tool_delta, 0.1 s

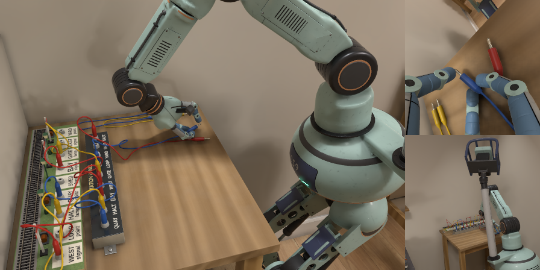R -34 594 930, 57 73 39, -60 69 -41, 26, tips 0 -34 147, 12 7 147, -13 7 146. Base. Camera 612, 0 55 83, 100 0 0

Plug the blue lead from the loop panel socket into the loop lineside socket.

R501500501502500500499i500500500m501501500 B500500500
